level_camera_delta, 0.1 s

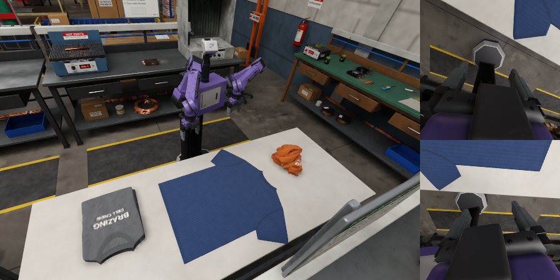R -65 807 928, 0 100 0, -77 0 -64, 94. L 230 812 1209, 0 100 0, -77 0 -64, 94. Base. Camera 1909, 5 67 74, 100 -7 0

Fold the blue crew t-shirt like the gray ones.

R499501497500500500500 L501501497500500500500 B522499461
